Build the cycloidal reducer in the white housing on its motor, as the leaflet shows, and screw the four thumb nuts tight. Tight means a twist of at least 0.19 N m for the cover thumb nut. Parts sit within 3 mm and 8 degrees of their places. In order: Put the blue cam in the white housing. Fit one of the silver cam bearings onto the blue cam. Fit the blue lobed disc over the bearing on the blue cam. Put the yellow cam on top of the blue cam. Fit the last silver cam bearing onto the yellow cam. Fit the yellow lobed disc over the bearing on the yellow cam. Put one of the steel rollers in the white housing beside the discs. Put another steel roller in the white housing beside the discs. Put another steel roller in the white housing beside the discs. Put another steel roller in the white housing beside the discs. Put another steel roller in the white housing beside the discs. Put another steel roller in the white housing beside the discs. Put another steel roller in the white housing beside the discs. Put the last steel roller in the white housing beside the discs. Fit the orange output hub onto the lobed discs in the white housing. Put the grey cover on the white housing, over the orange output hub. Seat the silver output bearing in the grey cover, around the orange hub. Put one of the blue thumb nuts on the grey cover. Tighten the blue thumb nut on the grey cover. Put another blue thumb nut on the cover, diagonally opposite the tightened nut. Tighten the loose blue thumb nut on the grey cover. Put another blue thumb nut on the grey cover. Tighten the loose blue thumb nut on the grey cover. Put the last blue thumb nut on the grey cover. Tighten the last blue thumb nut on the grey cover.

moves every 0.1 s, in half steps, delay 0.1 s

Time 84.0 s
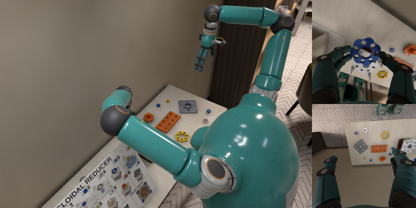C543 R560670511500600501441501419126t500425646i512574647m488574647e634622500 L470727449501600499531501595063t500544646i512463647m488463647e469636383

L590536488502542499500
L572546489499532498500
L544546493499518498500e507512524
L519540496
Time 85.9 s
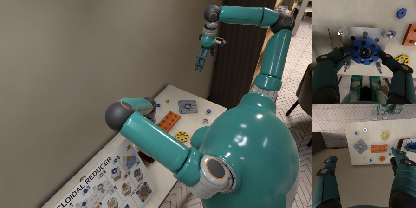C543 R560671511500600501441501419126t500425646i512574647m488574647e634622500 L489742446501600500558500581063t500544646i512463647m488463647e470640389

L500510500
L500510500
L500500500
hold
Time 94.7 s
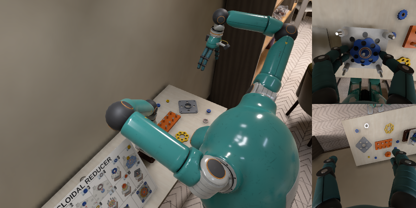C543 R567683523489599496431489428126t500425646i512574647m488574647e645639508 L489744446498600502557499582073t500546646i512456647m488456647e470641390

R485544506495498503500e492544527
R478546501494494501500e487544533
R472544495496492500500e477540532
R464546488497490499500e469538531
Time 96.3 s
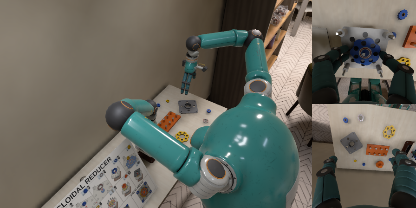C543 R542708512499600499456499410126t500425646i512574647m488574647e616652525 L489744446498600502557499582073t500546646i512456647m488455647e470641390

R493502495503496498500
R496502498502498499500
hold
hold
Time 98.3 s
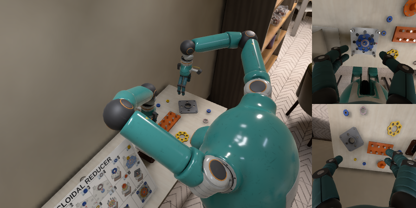C543 R537714517500600501458501409097t500441645i512555646m488555646e611655526 L488715446498600502557499582073t500546646i512456647m488455647e472627379

R488520516t500506500i500487498m500487498 L489396485499500498500e510462457
R488522516t500507500i500488494m500488494 L474408466e503470445
R487518517t500508500i500487488m500487488e491502500 L460418449499500498500e497474430
R487520517t500509500i500487486m500487486 L450440432
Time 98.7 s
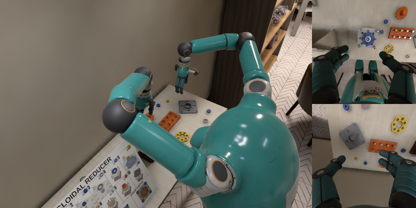C543 R535719521501600501458501409073t500449646i512539641m488539641e608657527 L483695439499600502558499582073t500546646i512456647m488455647e473620367

R485518518t500509496i500489490m500489490 L445454423
R487522517t500509492i500490495m500490495 L444470417497500499500
R487520517t500510488i500491498m500491498 L448480412
R488522519t500512487i500494499m500494499 L458500406499500498500e498516407
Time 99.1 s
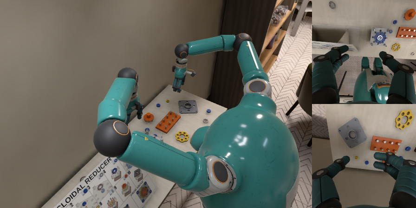C543 R531723525500600501458501409048t500461638i512526631m488526631e605659527 L471687421500600502558499582073t500546646i512456647m488455647e471621347

R488522516t500511491 L472522401e502522409
R488520516t500508495 L484542403497502499500
R488518519501500502500t500506499i500499500m500499500 L494552409
R488522519t500505500 L498560411498500497500
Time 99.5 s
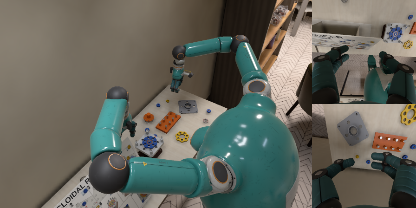C543 R529728528500600501458501409033t500472629i512523630m488523630e603661528 L468695400500600501558499581073t500546646i512456647m488455647e471628326

R487520517t500505500 L498558411
R487520517t500503500 L499558413
R487520517 L499558418
R488520519 L499550434
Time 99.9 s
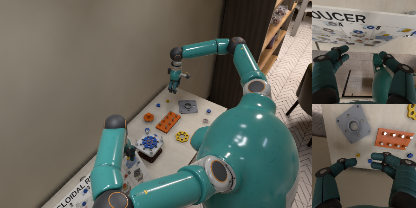C543 R526733532500600501458501409028t500477629i512522630m488522630e600664528 L467708381502600501558498581073t500546646i512456647m488455647e475639308

R487522517 L500540452497502499500
R487522517 L500522475
R488522519 L500508491
R488520519
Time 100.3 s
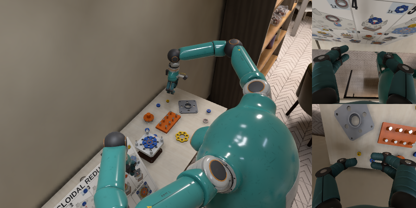C543 R523737536500600501458501409028t500477629i512522630m488522630e596667528 L467714374502600500559499581073t500546646i512456647m488455647e478643302

R488520516
R488522516
R487522517e485506497
R488522519
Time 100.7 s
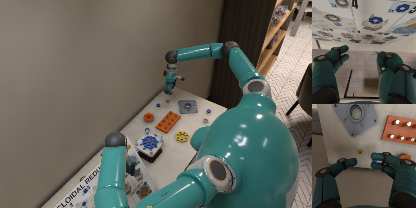C543 R521741539500600501458501409028t500477629i512522630m488522630e594669528 L467714374502600500559499581073t500546646i512456647m488455647e478643302

R488522516
R490526515
R489524513
R490524515
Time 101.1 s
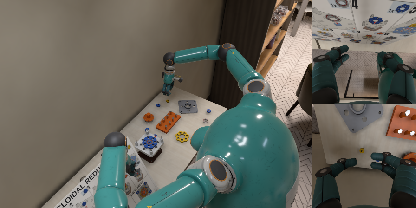C543 R518747543500600502458502409028t500477629i512522630m488522630e589672527 L467714374502600500559499581073t500546646i512456647m488455647e478643303

R491524512
R493526511
R493528508
R496528505
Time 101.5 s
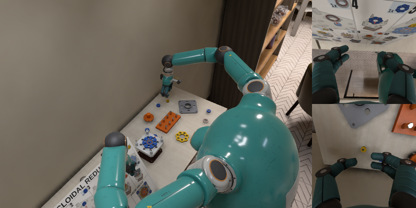C543 R516753546500600502458502409028t500477629i512522630m488522630e586676526 L467714374502600500559499581073t500546646i512456647m488455647e478643303

R499526503
R500516500
R500506500
hold
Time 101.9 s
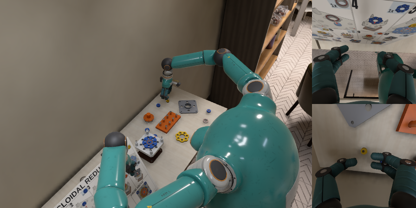C543 R516756546500600502458502409028t500477629i512522630m488522630e585678526 L467714374502600500559499581073t500546646i512456647m488455647e478643302

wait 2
R500518500
R503536501498500501500
R504544500497500502500
R503542501
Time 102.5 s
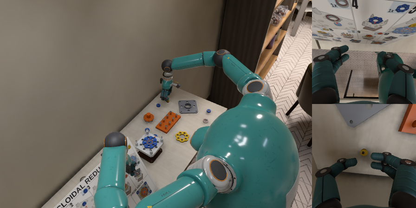C543 R517761546500600501458501409028t500477629i512522630m488522630e585682526 L467714374502600500559499581073t500546646i512456647m488455647e478643303

R503536501
R502528499498500501500
R500514500
hold
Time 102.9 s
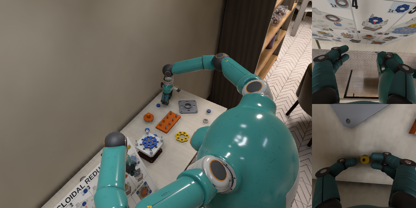C543 R517768546499600500458499409028t500477629i512522630m488522630e585685525 L467714374502600500559499581073t500546646i512456647m488455647e478643302

hold
Rt500504500i500495500m500495500
hold
Ri500495500m500495500
Rt500503501i500495500m500495500
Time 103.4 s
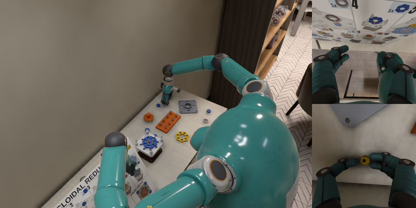C543 R517768546499600500458499409021t500480629i512518630m488518630e585685525 L467714374502600500559499581073t500546646i512456647m488455647e478643303

Ri500495500m500495500
Rt500503501i500495500m500495500
Rt500503500i500495500m500495500
Rt500504500i500495500m500495500
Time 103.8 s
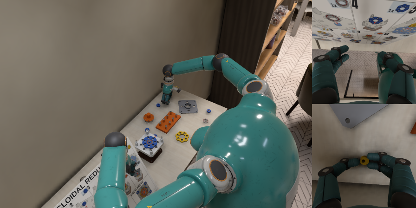C543 R517768546499600500458499409013t500482629i512513630m488513630e585685525 L467714374502600500559499581073t500546646i512456647m488455647e478643303

Rt500499500i500499500m500499500
Rt500501499i500499499m500499499
hold
Rt500504499i500498499m500498499
R500492500t500503499e501488502
R501476497e505478504
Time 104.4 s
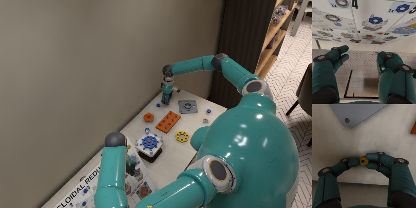C543 R517768546499600499458499409011t500483629i512512631m488512631e584684525 L467714374502600500559499581073t500546646i512456647m488455647e478643303

R497454486i500497499m500497499
R490442462
R481442435
R475452415
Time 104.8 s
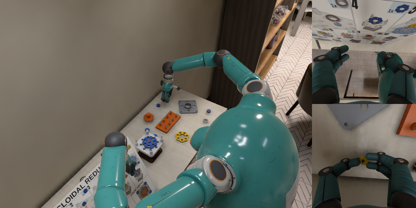C543 R516758540499600500458499409011t500483629i512512631m488512631e586678526 L467714374502600500559499581073t500546646i512456647m488455647e478643302

R472460406500498500500
R472464401
R473466400499498498500e467480491
R473468400e461480488
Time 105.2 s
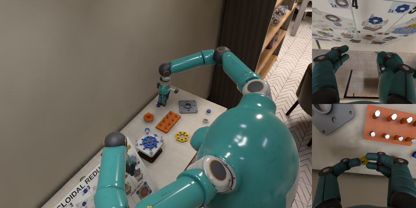C543 R509750519498600500459499409011t500483629i512512631m488511631e581674525 L467714374502600500559499581073t500546646i512456647m488455647e478643302

R472468401
R472466401500498500500
R472466401
R472466401
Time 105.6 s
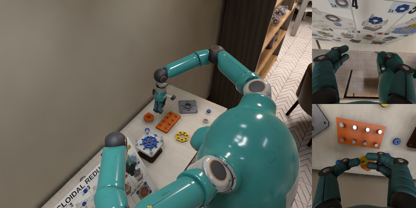C543 R504743500499600500460500409011t500483629i512512631m488511631e574672523 L467714374502600500559499581073t500546646i512456647m488455647e478643303

R472468401499498498500
R472466401e438482464
R471466399e438480459
R473468400e438484455
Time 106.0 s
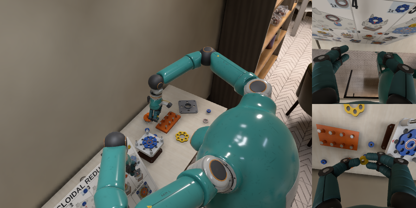C543 R496735476499600500460500408011t500483629i512512631m488511631e558668514 L467714374502600500559499581073t500546646i512456647m488455647e478642303

R472474401497498499500e437488450
R471482399
R476508413
R483546441
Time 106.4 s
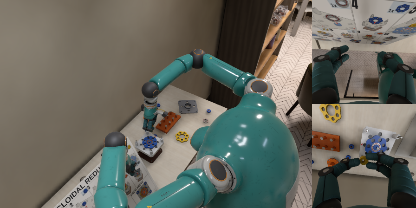C543 R490730454499600499461499408011t500483629i512512631m488511631e544667502 L467714374502600500559499581073t500546646i512456647m488455647e478643302

R491564468
R496556489
R499538498
hold
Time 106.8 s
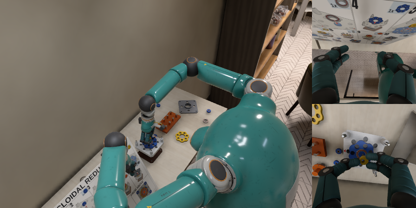C543 R488742448499600499461499408011t500483629i512512631m488511631e541674499 L467714374502600500559499581073t500546646i512456647m488455647e478643303

hold
hold
hold
Rt500502500i500497498m500497498
hold
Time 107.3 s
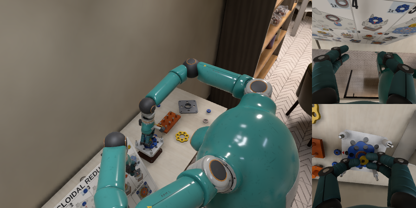C543 R488743448499600499461499408011t500483629i512512631m488511631e542674499 L467714374502600500559499581073t500546646i512456647m488455647e478643302

hold
R498502501499500503500
R497502502494502506500
R497504502492502507500
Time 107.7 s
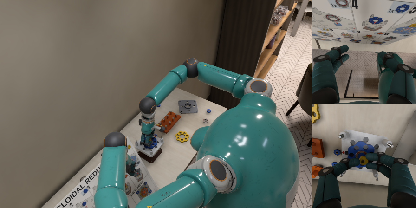C543 R488743448498600498461498408011t500483630i512511631m488511631e543675500 L467714374502600500559499581073t500546646i512456647m488455647e478643302

R498506501495502503500
R500508500
R500508500
R500508500
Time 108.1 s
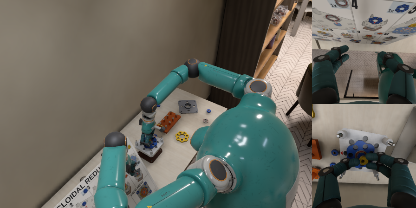C543 R487745448496600495460494408011t500483630i512511631m488511631e543676501 L467714374502600500559499581073t500546646i512456647m488455647e478643302

R500508500
R500508500
R500506500
R500504500
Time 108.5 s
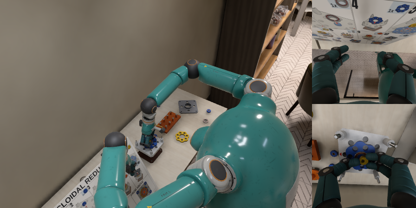C543 R487746448496600495460494408011t500483630i512512631m488511631e543677501 L467714374502600500559499581073t500546646i512456647m488455647e478643302

hold
hold
hold
Rt500501499i500499499m500499499
Rt500501500i500499500m500499500
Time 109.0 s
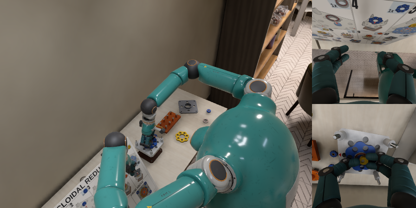C543 R487747448496600495460494408011t500483630i512511631m488511631e543677501 L467714374502600500559499581073t500546646i512456647m488455647e478643302

Rt500498500i500502500m500502500
Rt500497500i500503500m500503500
Rt500496500i500504500m500504500
hold
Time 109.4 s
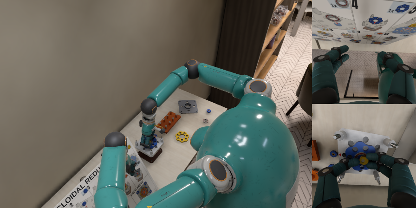C543 R487747448496600495460494408015t500481630i512513631m488513631e543677501 L467714374502600500559499581073t500546646i512456647m488455647e478643302

Rt500498500
hold
Ri500501500
Ri500502500m500501500
Rt500501500m500502500
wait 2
R505474504t500497500i500504500m500505500
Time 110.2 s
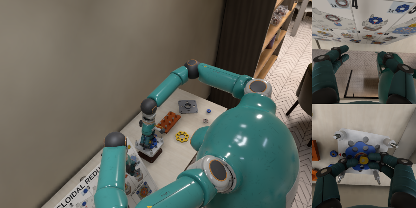C543 R487747448496600495460494408021t500479630i512518631m488517631e543677501 L467714374502600500559499581073t500546646i512456647m488455647e478643302

R518448511t500491501i500510500m500511500
R545450530500502500500e538462538
R573472548502504499500t500494500e558470554
R585488557502506499500e573482560
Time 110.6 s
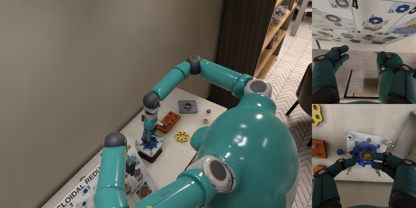C543 R494738452495600496459494409037t500472630i512526631m488526631e551670509 L467714374502600500559499581073t500546646i512456647m488455647e478643302

R589500560501506497500e579490559
R589502560502506496500
R591504559502506496500 L500500500
R588502558503508498500
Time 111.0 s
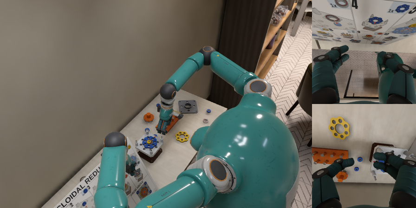C543 R514738465496600497455496411040t500470630i512527631m488528631e570668521 L467714374502600500559499581073t500546646i512456647m488455647e478643302

R589504560503508498500
R589504560502506496500
R588504558501506497500
R588504558502508499500e614474511
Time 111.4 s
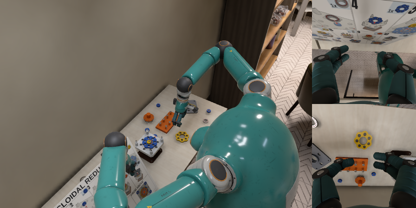C543 R534738478497600499450498413040t500470630i512528631m488528631e593666528 L467714374502600500559499581073t500546646i512456647m488455647e478643302

R588502558503508498500
R588502558502506496500
R588506558501506497500
R585518557502508499500
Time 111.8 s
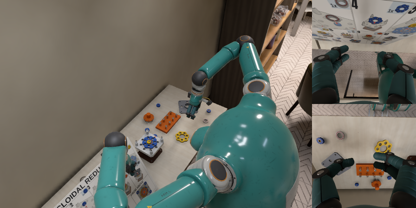C543 R553739491498600501446499416040t500470630i512528631m488528631e620659526 L467714374502600500559499581073t500546646i512456647m488455647e478643302

R578532552503506498500
R556556537502506496500
R532572523
R511566512500502500500
